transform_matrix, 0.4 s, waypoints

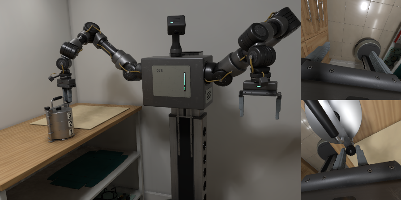R 293 -578 1047, 0 0 -100, -19 -98 0, 27. L 452 475 1082, 0 0 -100, 0 -100 0, 110. Base. Camera 1528 587 1368, -87 -45 -21, -45 89 -4
right matrix: 0.981 -0.194 0.002 0.293 -0.194 -0.981 -0.003 -0.578 0.002 0.003 -1.000 1.047; gripper: 0.027
left matrix: 1.000 0.001 0.000 0.452 0.001 -1.000 0.000 0.475 0.000 0.000 -1.000 1.082; gripper: 0.110
base: 0.000 0.000 0.000

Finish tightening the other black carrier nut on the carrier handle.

right matrix: 0.499 -0.867 -0.001 0.293 -0.867 -0.499 -0.004 -0.578 0.002 0.003 -1.000 1.046; gripper: 0.010
left matrix: 1.000 0.001 0.000 0.451 0.001 -1.000 0.000 0.475 0.000 0.000 -1.000 1.082
